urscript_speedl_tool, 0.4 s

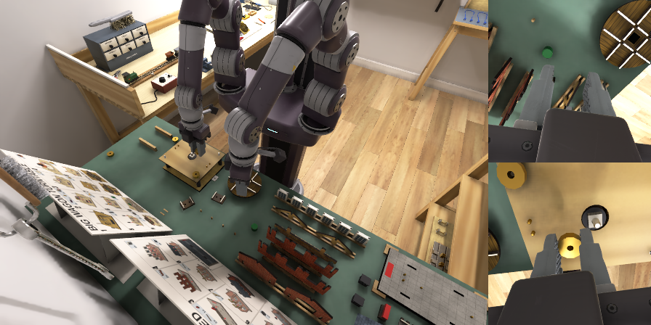R -159 636 582, -2 100 -1, -85 -1 53, 23. L 2 566 383, 1 100 0, 21 -1 98, 34. Base. Camera 1508, 1 77 64, 100 -1 0

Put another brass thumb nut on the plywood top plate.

speedl(in_tool([-0.108, -0.101, -0.001, 0.00, 0.00, 0.00]), a=5) # right
rq_move(219) # right
speedl(in_tool([0.000, 0.000, 0.000, 0.00, 0.00, 0.00]), a=5) # left
rq_move(163) # left
set_base([0.000, 0.000, 0.000])
